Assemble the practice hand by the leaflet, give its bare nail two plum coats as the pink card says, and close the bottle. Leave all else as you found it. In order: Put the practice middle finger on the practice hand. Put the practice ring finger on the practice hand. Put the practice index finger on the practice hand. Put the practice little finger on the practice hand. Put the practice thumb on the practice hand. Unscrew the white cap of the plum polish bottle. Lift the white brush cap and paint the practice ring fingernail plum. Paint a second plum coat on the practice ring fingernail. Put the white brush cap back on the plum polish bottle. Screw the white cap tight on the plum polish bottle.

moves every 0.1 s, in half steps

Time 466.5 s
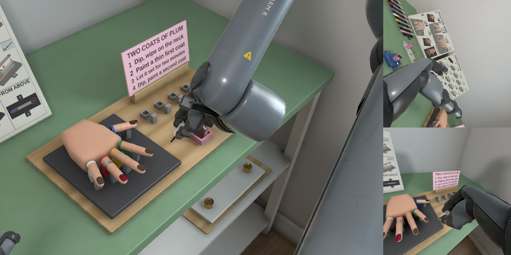C543 R508643401454588510506492599008t517534623i524558625m506559625r486543556e559543424 L449609317502485599596473494096t517513622i529394623m506393625r482393621e542628218

R484510449499518528500e405552486
R484510451499518528500e408554479
R482510450500516526500e410552469
R480510452500514522500e413544459
R477512456501512518500e422534457
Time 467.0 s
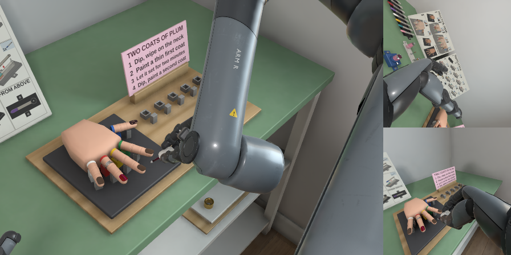C543 R503645387436575519524496597008t517534623i524558625m506559625r486543556e534557417 L449609317502485599596473494096t517513622i529394623m506393625r482393621e542628218

R478514462500508514500e435526455
R481512470499504508500e450512459
R484510477499504506500e460506463
R490506488e477502478
R497502495
